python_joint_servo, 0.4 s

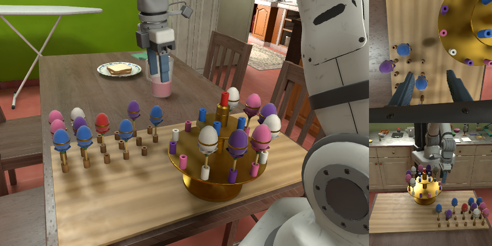R joints 17 28 98 -8 55 94, 569 -187 290, -4 -11 -99, -96 29 1, 52. Torso joints 542. Base. Camera 77 297 535, 55 -68 -49, -75 -66 7
arm.servo_j([0.304, 0.489, 1.709, -0.144, 0.956, 1.649])
arm.gripper.move(0.052)
torso.move(0.542)
base.move(0.000, 0.000, 0.000)

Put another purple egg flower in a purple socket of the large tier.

arm.servo_j([0.295, 0.698, 1.377, -0.126, 1.065, 1.615])
